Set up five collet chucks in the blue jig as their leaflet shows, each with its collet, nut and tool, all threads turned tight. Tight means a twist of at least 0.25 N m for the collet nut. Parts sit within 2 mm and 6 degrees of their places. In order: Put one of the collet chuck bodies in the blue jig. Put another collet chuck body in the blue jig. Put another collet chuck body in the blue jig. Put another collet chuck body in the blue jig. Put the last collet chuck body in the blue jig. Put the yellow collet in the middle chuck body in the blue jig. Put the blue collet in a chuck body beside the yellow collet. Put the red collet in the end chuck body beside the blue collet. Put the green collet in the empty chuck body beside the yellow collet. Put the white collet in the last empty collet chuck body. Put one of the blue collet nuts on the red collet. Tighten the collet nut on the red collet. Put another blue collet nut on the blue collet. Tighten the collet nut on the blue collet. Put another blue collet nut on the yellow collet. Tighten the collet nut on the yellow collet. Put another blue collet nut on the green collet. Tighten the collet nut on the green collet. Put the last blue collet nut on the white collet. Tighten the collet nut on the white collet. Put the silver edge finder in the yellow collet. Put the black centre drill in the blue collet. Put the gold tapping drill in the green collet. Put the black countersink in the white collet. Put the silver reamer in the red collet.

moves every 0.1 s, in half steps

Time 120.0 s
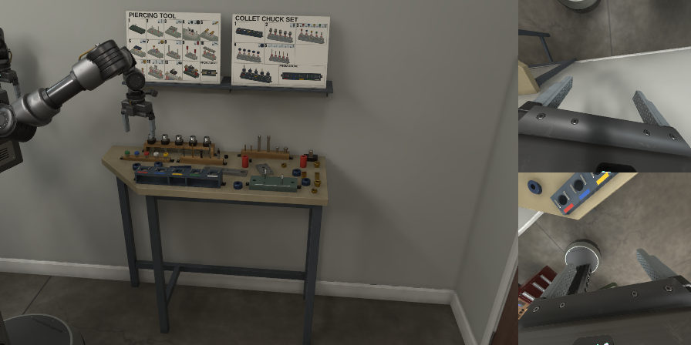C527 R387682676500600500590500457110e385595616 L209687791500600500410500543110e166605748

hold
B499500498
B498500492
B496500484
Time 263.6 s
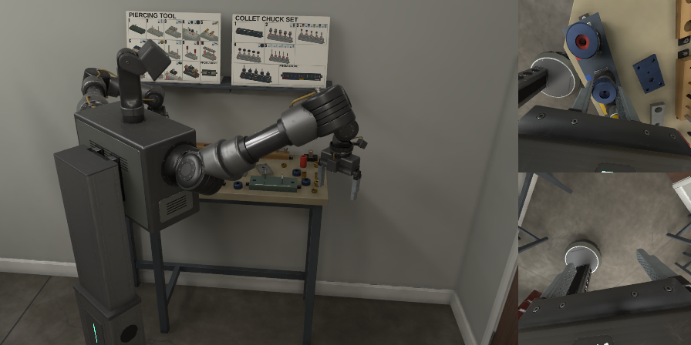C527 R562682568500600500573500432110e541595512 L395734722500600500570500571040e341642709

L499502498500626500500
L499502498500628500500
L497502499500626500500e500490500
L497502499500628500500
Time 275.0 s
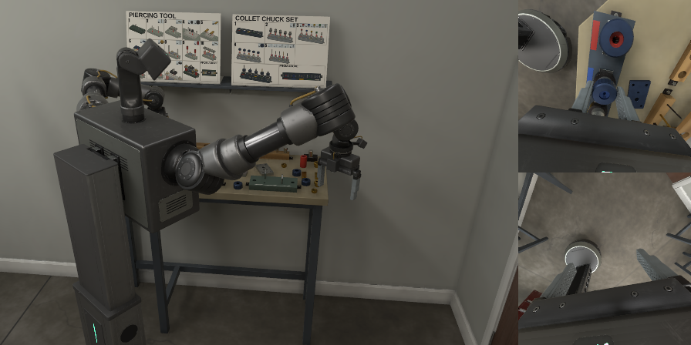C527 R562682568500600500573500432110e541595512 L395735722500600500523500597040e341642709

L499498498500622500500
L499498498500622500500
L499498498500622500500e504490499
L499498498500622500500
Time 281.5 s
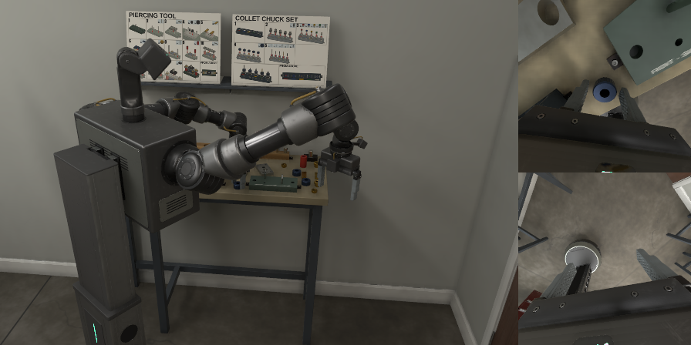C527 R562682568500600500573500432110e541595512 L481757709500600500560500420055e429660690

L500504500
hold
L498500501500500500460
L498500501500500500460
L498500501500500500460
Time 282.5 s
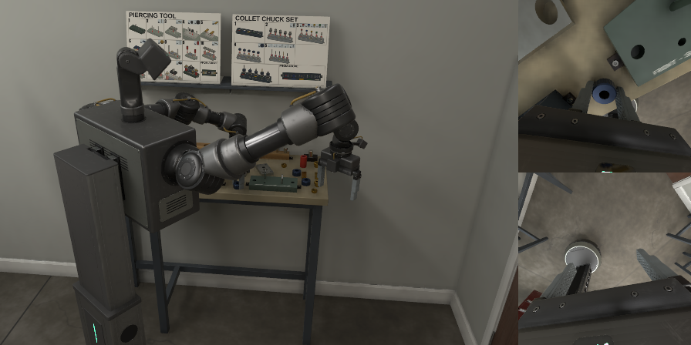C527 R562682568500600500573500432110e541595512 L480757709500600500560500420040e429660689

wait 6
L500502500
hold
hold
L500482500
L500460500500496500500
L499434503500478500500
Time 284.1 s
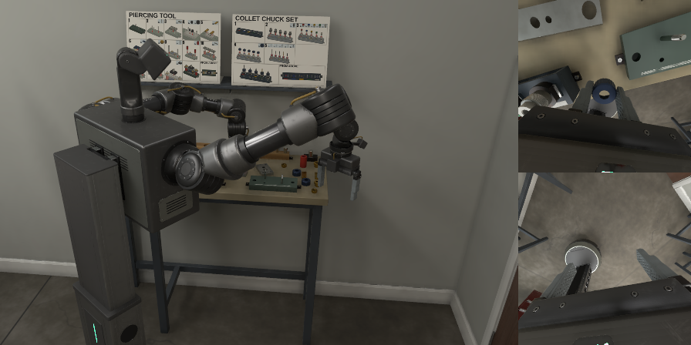C527 R562682568500600500573500432110e541595512 L479741710500600501586500449040e424650695

L452444508498404501500e448446537
L437446511497392499500e435446536
L431448512497386499500e431446537
L424456512500382500500e425452536
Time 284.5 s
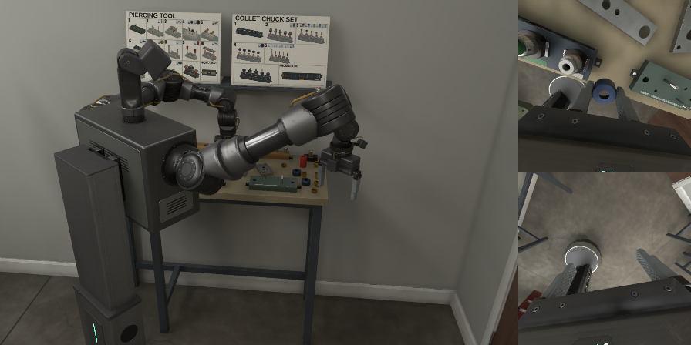C527 R562682568500600500573500432110e541595512 L468730712501600500599499516040e411640702

L421470512498384501500e425464531
L417482512498382501500e417478531
L413490515498382501500e415482528
L409496515498382501500e414496526
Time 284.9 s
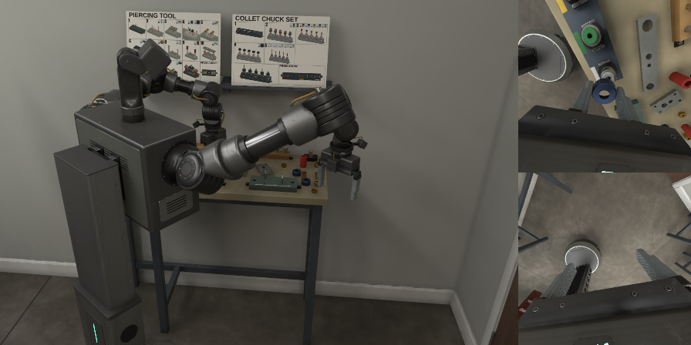C527 R562682568500600500573500432110e541595512 L452726714500600500558500581040e396634708

L410496517500384500500e415492521
L409496515500382500500e413494517
L411496514498384501500e415500513
L411496514498382501500e413502510
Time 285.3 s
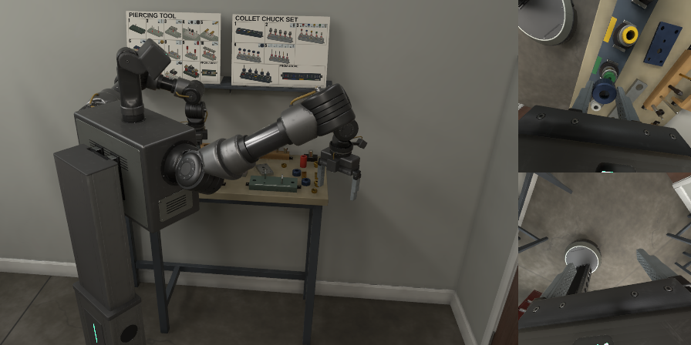C527 R562682568500600500573500432110e541595512 L435725717500600500484500599040e379634712

L413498515500384500500e417496505
L422498513500398500500e426496501
L435498510500414500500e440504500
L452502508498434501500e454508500
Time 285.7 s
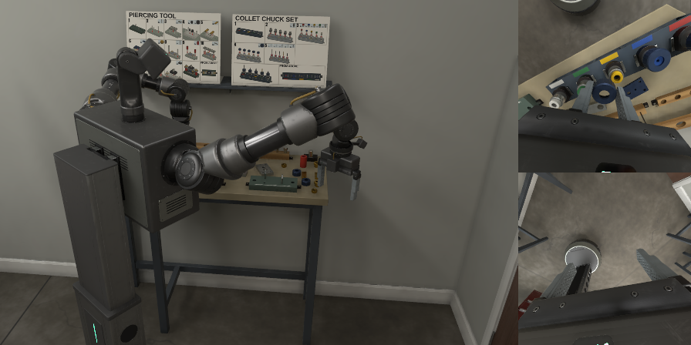C527 R561682568500600500573500432110e541595512 L419725719500600500424500565040e363634712

L467508505500450500500
L481516503500472500500
L489522502
L496518501
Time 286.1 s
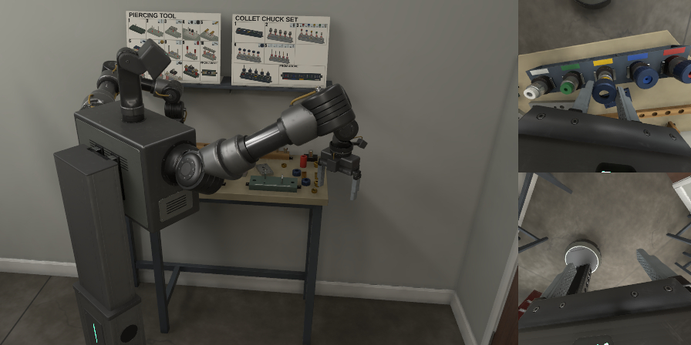C527 R562682568500600500573500432110e541595512 L415727720500600500411500545040e359636712

hold
L500500500500500500500
hold
hold
L501506497
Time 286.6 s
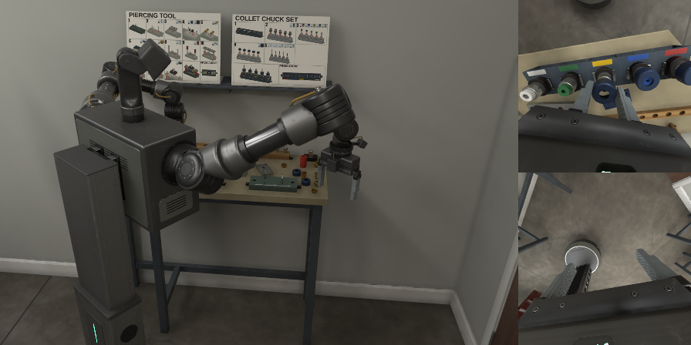C527 R562682568500600500573500432110e541595512 L414729720500600500411500545040e359637712

L499514496
L499516496
L499514498
L500512500
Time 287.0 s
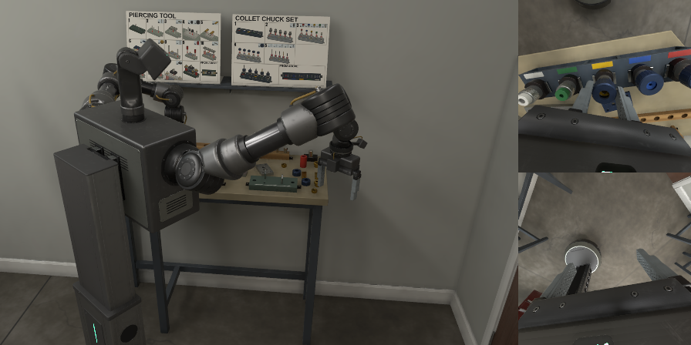C527 R562682568500600500573500432110e541595512 L414732720500600500411500545040e359638712

L500510500
hold
hold
L500502500500548500500
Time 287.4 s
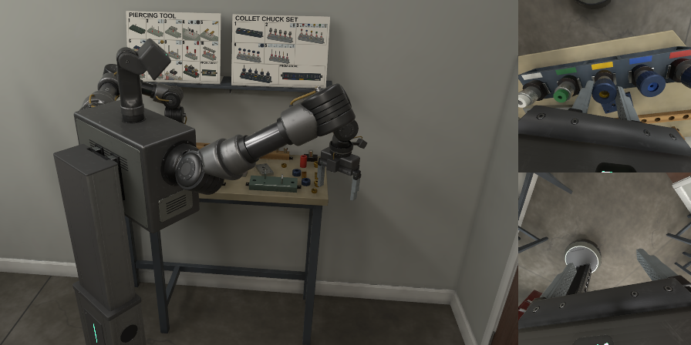C527 R562682568500600500573500432110e541595512 L414733720500600500412500547040e359639712

L500502500501596502500e512488499
L500502500501624502500
L500502500500626500500
L500502500500628500500e506484498
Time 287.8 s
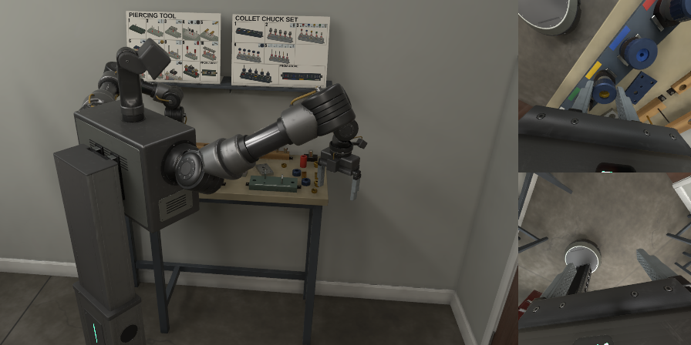C527 R562682568500600500573500432110e541595512 L414733720500600500473500596040e360637712

L502502499500628500500
L502502499500628500500
L502502499500628500500e503506501
L502502499500628500500
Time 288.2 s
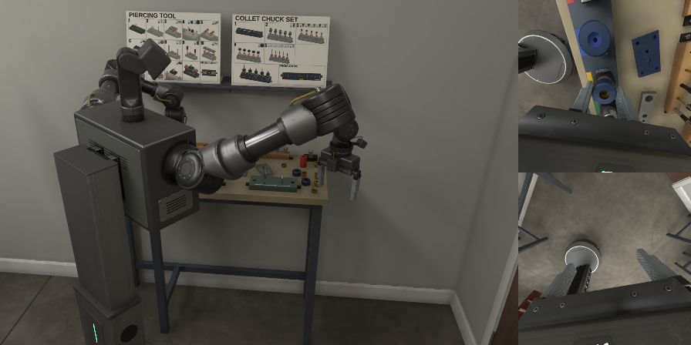C527 R562682568500600500573500432110e541595512 L414733720500600500555500584040e361635712

L502502499500628500500
L503502498500630500500e503506501
L502502496500628500500
L502502496498628501500
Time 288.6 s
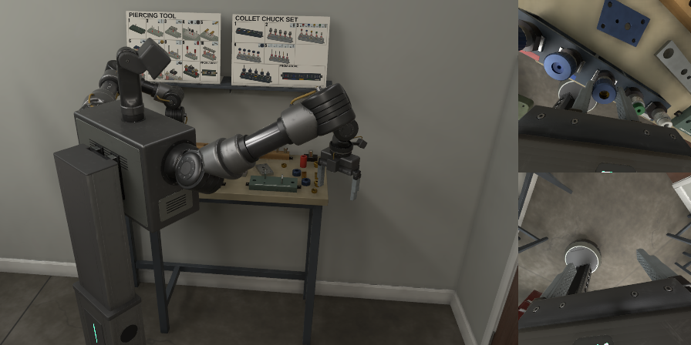C527 R562682568500600500573500432110e541595512 L415733720500600501599500513040e362635712

L502502496497628499500
L499502496498628501500e500502500
L499502496499630498500
L499502496498628501500
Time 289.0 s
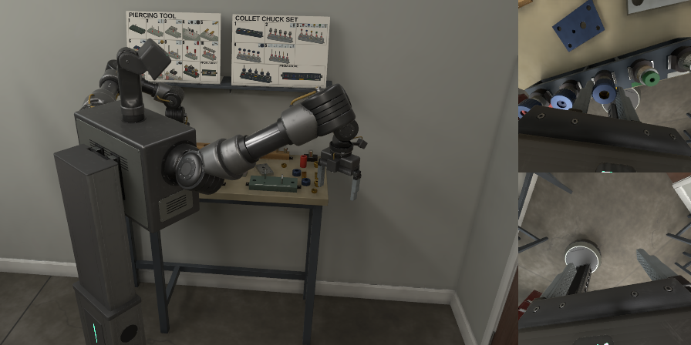C527 R562682568500600500573500432110e541595512 L415733720500600500575500433040e362635712

L499502496498628501500e503504501
L499502496498628501500
L498502497498630501500
L498502497498630501500e500502500
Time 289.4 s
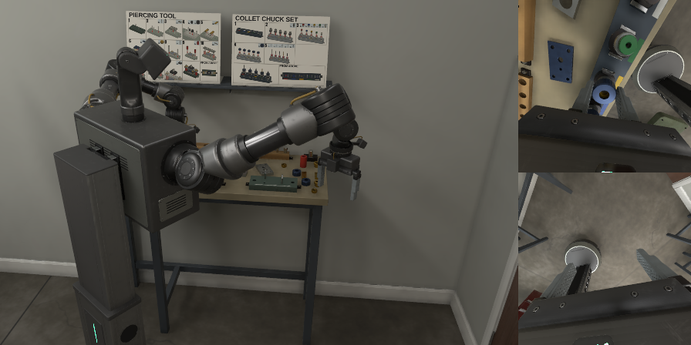C527 R562682568500600500573500432110e541595512 L415733720500600500508500400040e362635712

L498502497500626500500
L496502498500626500500
L496502498498628501500
L497502499498628501500
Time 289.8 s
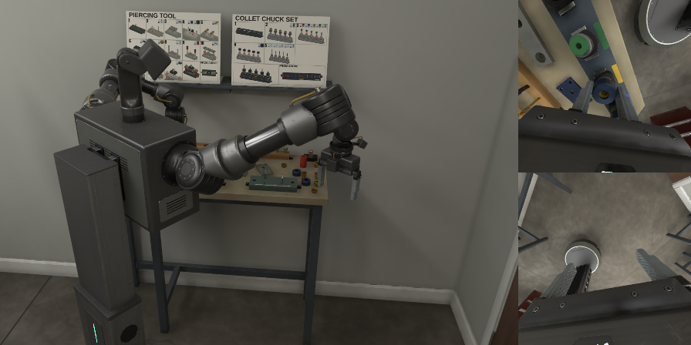C527 R562682568500600500573500432110e541595512 L415733720500600500423500436040e362634712

L497502499500622500510
L498502501500582500508
L498502501498530501500
L499502503498462501500
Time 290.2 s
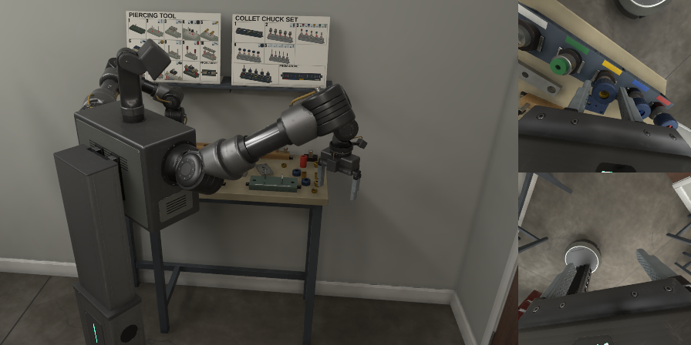C527 R562682568500600500573500432110e541595512 L415734720500600500403500474048e362633712

L500500500500410500500e498506501
L500500500501380502500
L500498500501374502500
L500500500500372500500
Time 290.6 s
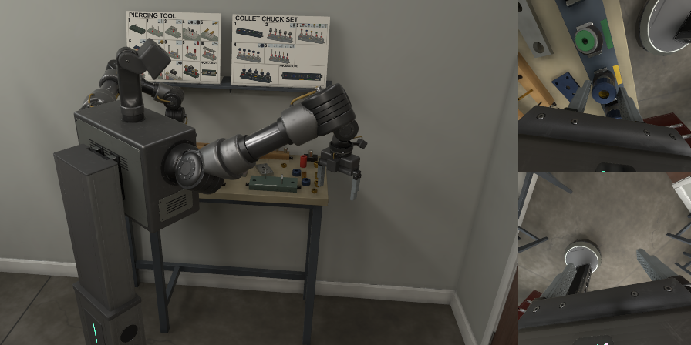C527 R562682568500600500573500432110e541595512 L415734720499600500449500414048e362635712

L500500500502372499500
L500500500500372500500e496510501
L500500500500374500500
L500500500500372500500
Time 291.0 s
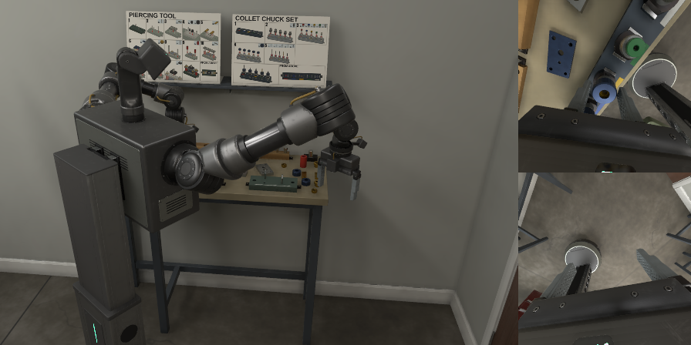C527 R562682568500600500573500432110e541595512 L415734720500600500532500405048e361638712

L499500498500374500500
L500500500501372502500
L500500500501374502500e498508501
L500500500500374500500
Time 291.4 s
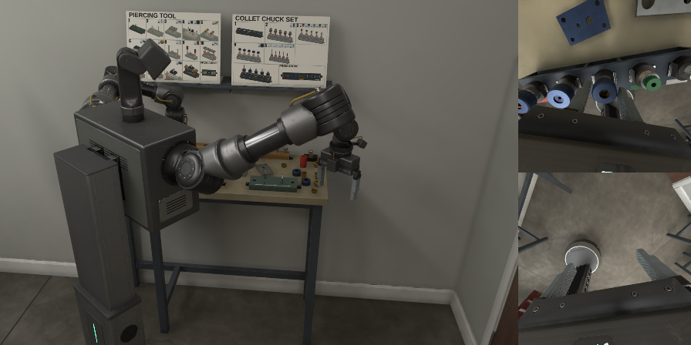C527 R562682568500600500573500432110e541595512 L415734720500600500593500463048e360641713

L500500500502372499500
L499500498500374500500e500494500
L499500498500374500500
L500498500500372500500
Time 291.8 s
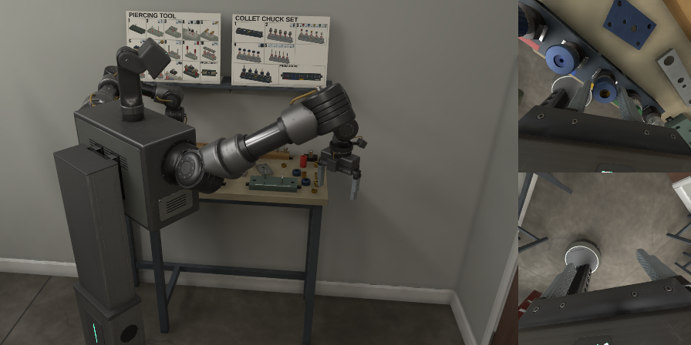C527 R562682568500600500573500432110e541595512 L415734720500600500589500546048e359641713

L500502500500372500500e502506499
L501500502500374500500e504492499
L500500500500374500500
L499498498500374500500e502504499
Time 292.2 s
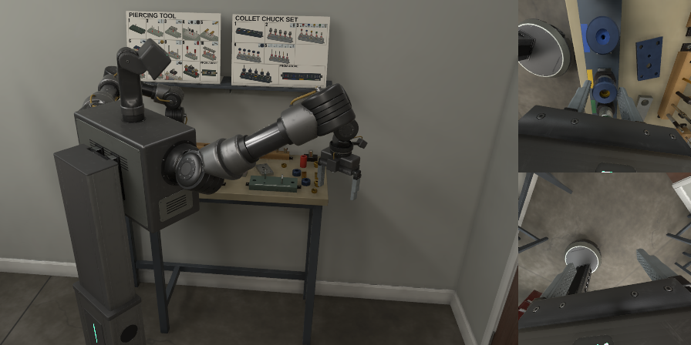C527 R562682568500600500573500432110e541595512 L415734720500600500524500597048e359641713

L499500498500380500460
L500500500500420500460
L500500500500470500460
L499500498498538501490
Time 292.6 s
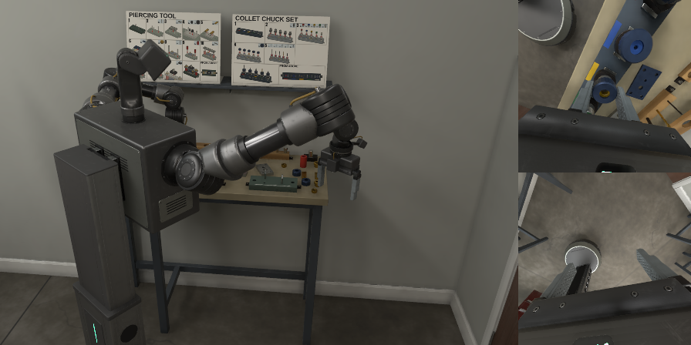C527 R562682568500600500573500432110e541595512 L415734720500600500481500598040e359643713

L499500498500592500490e504488499
L499500498500622500490
L499500498500628500500
L499500498500628500500e509486499
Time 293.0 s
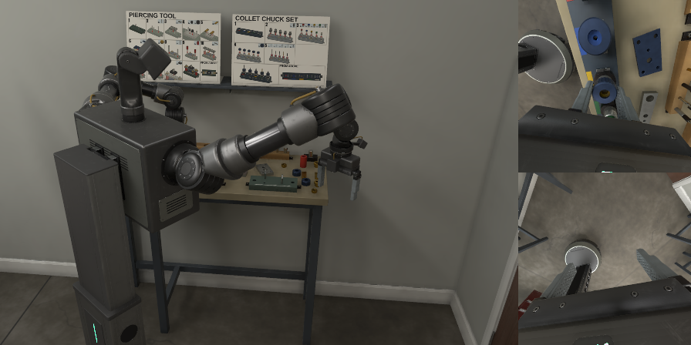C527 R562682568500600500573500432110e541595512 L415734720500600500555500583040e360641713

L499500498500628500500
L499500498500628500500
L499500498500628500500
L500500500500628500500e509484499
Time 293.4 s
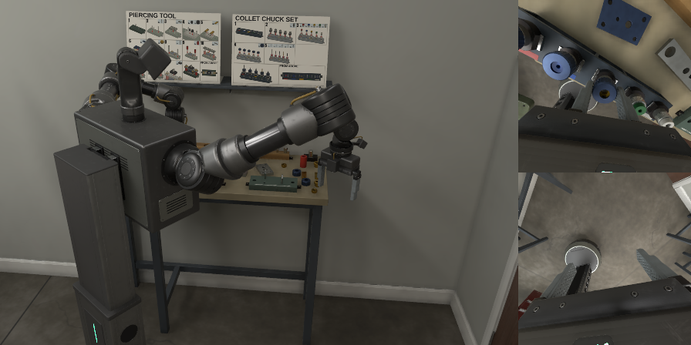C527 R562682568500600500573500432110e541595512 L415734720500600500599500512040e361638712

L500500500500628500500
L500500500500626500500
L500500500500626500500
L500500500500628500500e500502500
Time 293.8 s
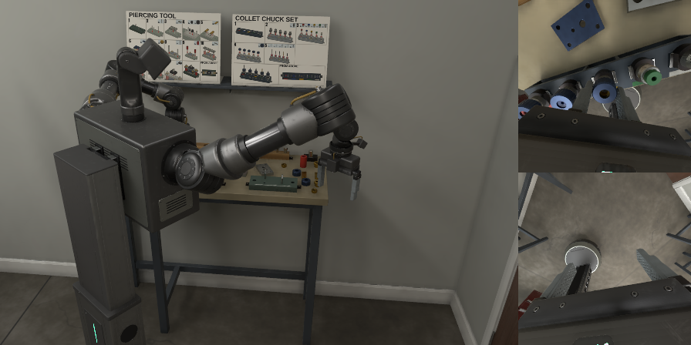C527 R562682568500600500573500432110e541595512 L415734720500600500574500433040e362636712

L500500500500626500500
L500500500500628500500
L502500499500628500500e504500499
L502500499498628501500
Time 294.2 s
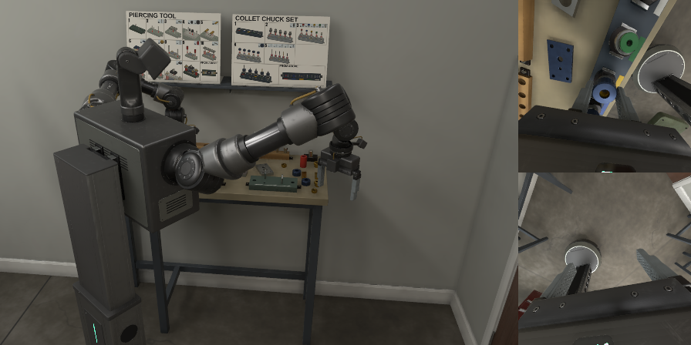C527 R562682568500600500573500432110e541595512 L415734720500600500497500400040e362635712

L501500497498626501500
L501500497500626500500e500500500
L501500497500628500500
L501500497498628501500
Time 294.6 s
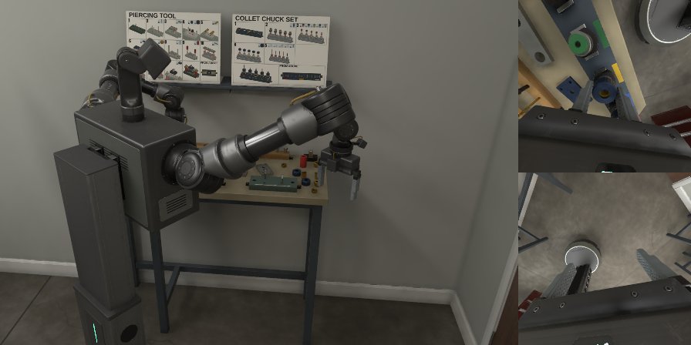C527 R562682568500600500573500432110e541595512 L415734720500600501423501437040e362635712

L501500497498618501500
L501500497498578501500
L501500497498536501500
hold
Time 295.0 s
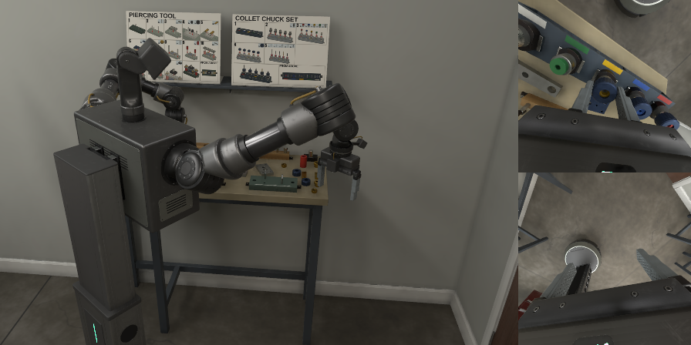C527 R562682568500600500573500432110e541595512 L415734720500600501403500478040e362634712

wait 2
L499500498500500500510
L499500498500492500507
L499500498500452500500
L501500497498408501500
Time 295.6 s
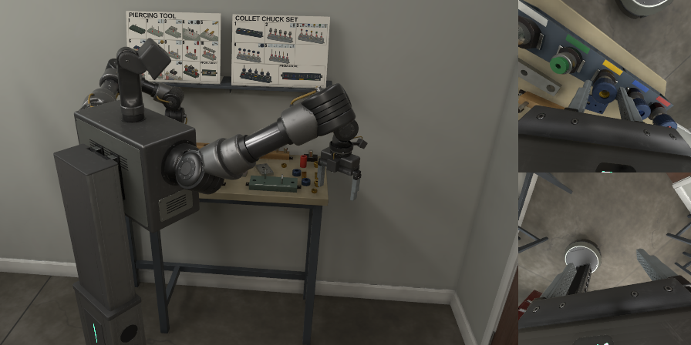C527 R562682568500600500573500432110e541595512 L415734720500600501405500468047e362634712

L500500500500380500500
L501500502500374500500
L498500501500372500500
L500500500500374500500
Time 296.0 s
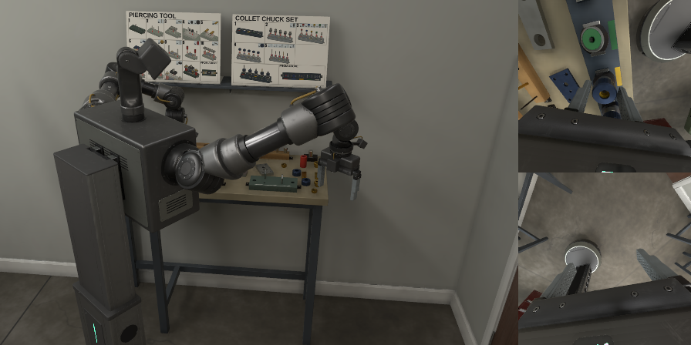C527 R562682568500600500573500432110e541595512 L415734720500600500459500409047e361638712

L499500498502374499500e493510500
L500500500502374499500
L500500500500374500500
L500500500500372500500
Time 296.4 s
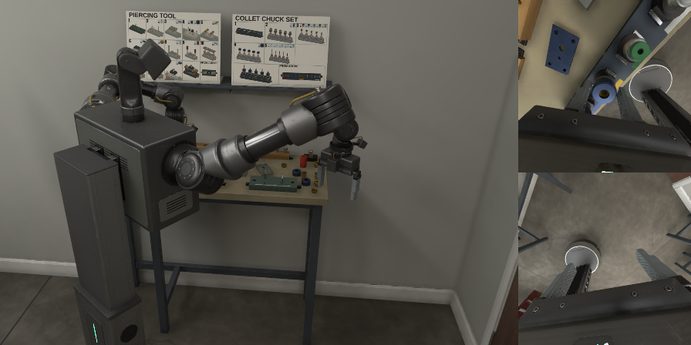C527 R562682568500600500573500432110e541595512 L415734720500600500532500405047e360640713

L500500500500372500500
L499500498500372500500e496506501
L500500500500374500500e504490499
L500500500500374500500
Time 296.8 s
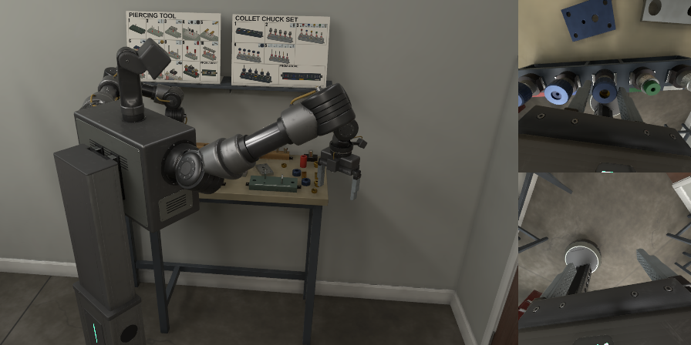C527 R562682568500600500573500432110e541595512 L414734720500600500596500472047e359642713

L502500499500372500500
L499500498500372500500e502502499
L500500500501374502500e507490500
L498500501501374502500
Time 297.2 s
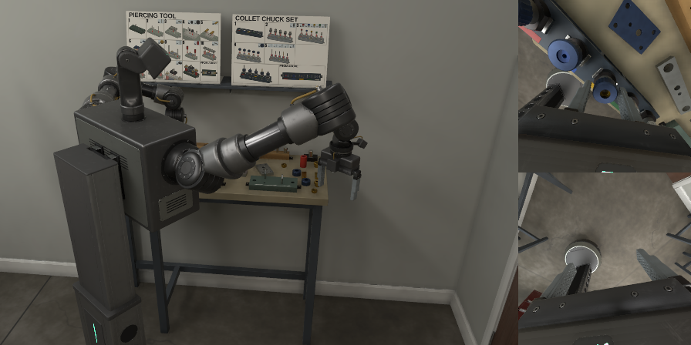C527 R562682568500600500573500432110e541595512 L415734720500600500584500555047e360641713

L500500500500372500500
L500498500500372500500e496504501
L500500500500374500500e503488501
L500500500500382500460
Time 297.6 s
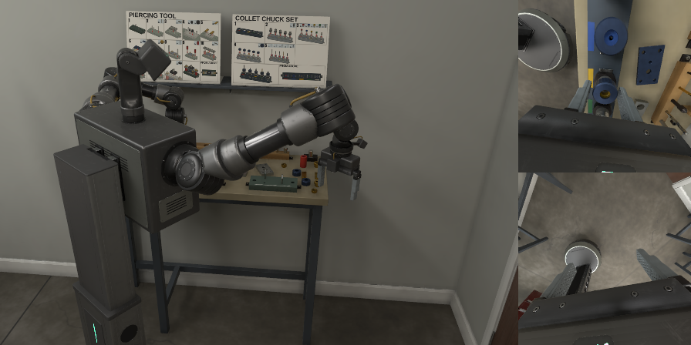C527 R562682568500600500573500432110e541595512 L415734720500600500513500599047e360642713

L500500500500420500460
L499500498500470500460
L499500498500538500490
L499500498500592500490e504488499
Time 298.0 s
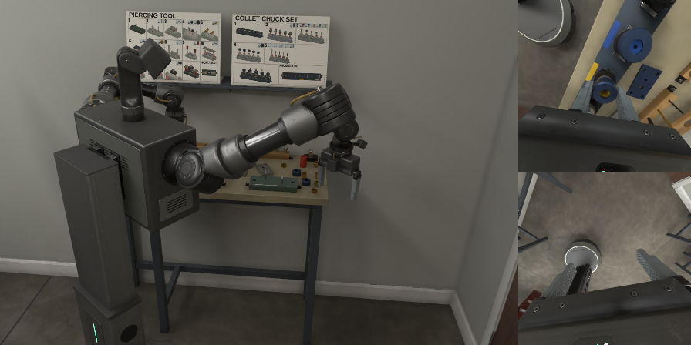C527 R562682568500600500573500432110e541595512 L415734720500600500487500599040e359642713

L499500498500622500490
L499500498500628500500
L499500498500628500500e506484498
L499500498500628500500
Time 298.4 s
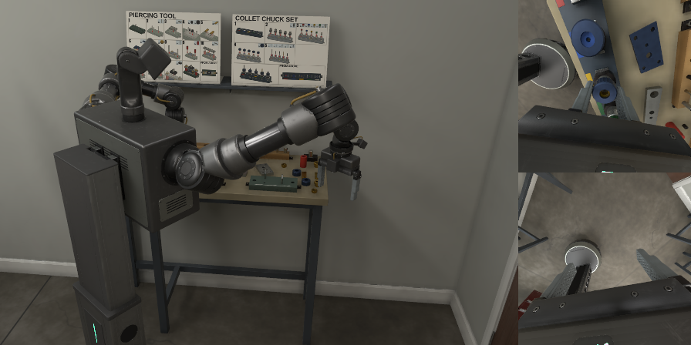C527 R562682568500600500573500432110e541595512 L415734720500600500564500577040e360639712

L499500498500628500500
L499500498500626500500
L500500500500626500500e504484499
L500500500500628500500
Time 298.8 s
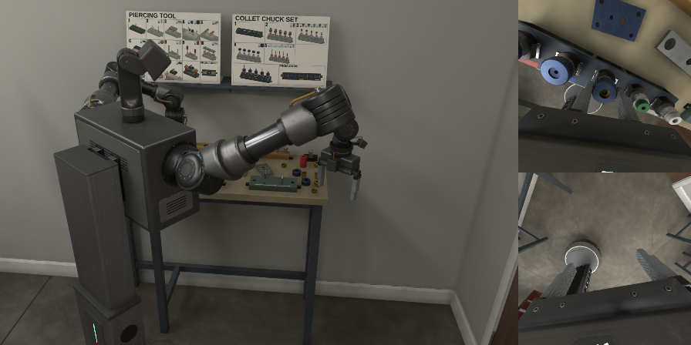C527 R562682568500600500573500432110e541595512 L415734720500600500600500501040e361636712

L500500500500626500500e504494499
L500500500500626500500
L500500500500628500500
L500500500500628500500e503506501
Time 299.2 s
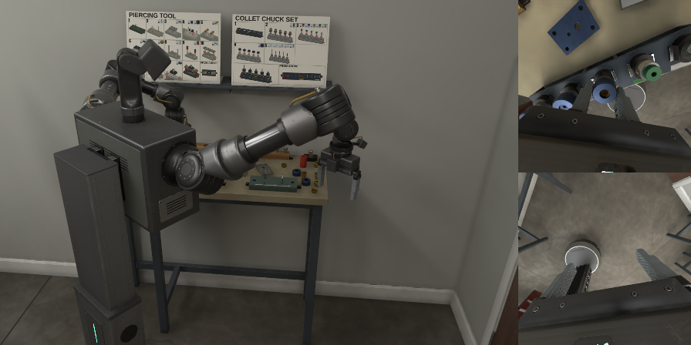C527 R562682568500600500573500432110e541595512 L415734720500600500567500426040e362635712

L502500499500628500500
L502500499500628500500
L502500499500628500500
L501500497500628500500e500506500
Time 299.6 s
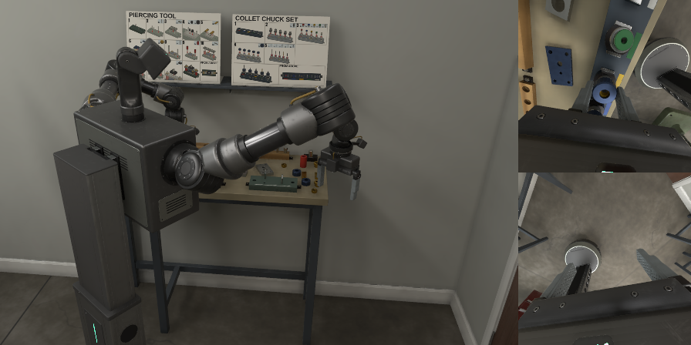C527 R561682568500600500573500432110e541595512 L415734720500600500488500401040e362635712

L501500497500628500500
L501500497498628501500
L501500497498628501500
L501500497498620501510
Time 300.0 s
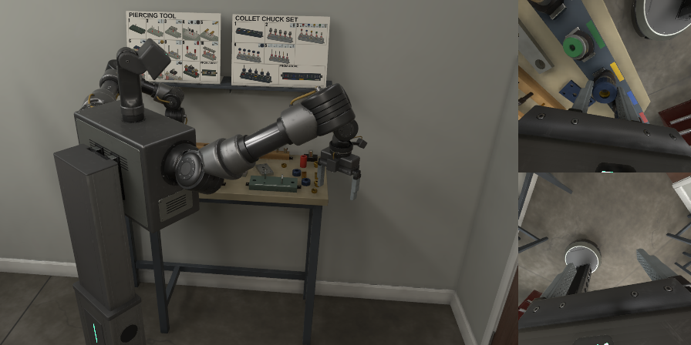C527 R561682568500600500573500432110e541595512 L415734720500600500416500445040e362635712

L501500497500580500507
L501500497500530500500
L500500500500462500500
L498500501500410500500
